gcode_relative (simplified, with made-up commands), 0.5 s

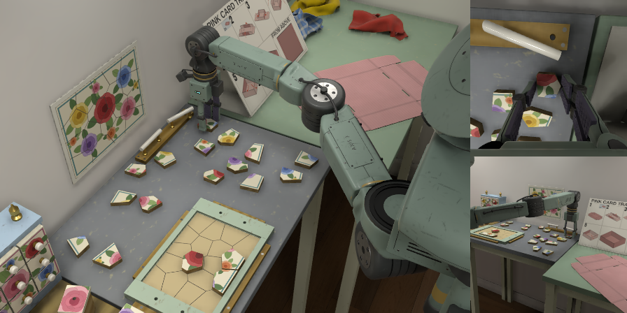R 824 -332 25, 0 0 -100, 4 -100 0, 46. Base. Camera 176 680 976, 36 -65 -67, -88 -48 -1

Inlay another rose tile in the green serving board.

G91 G1 X-0.1 Y-0.1 Z5.8 A0.0 B0.0 C0.0 S35.2
